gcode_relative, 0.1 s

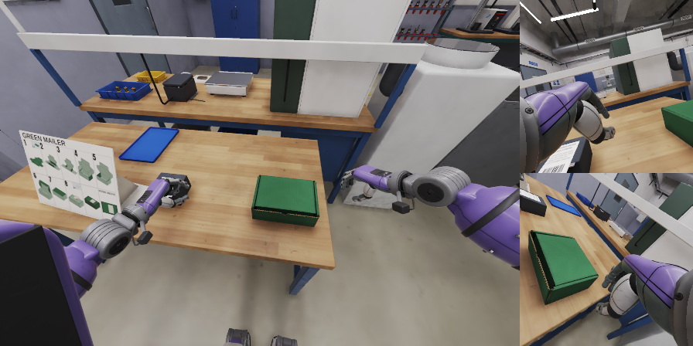R 464 -239 173, 14 10 -98, 81 56 17, 31, tips 15 24 124, 21 70 125, 4 70 125, -12 70 121. L 400 296 167, 58 -38 -72, -80 -10 -60, 9, tips 15 -30 123, 16 -64 124, 6 -43 74, -9 -40 65. Base. Head 7 47. Camera 93 10 627, 67 9 -73, 13 -99 0

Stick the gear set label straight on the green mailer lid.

T1 G91 G1 X0.0 Y0.0 Z0.0 A0.0 B0.0 C0.0 S31.6
T2 G91 G1 X-7.2 Y14.5 Z-3.8 A2.4 B-2.7 C1.7 S14.1
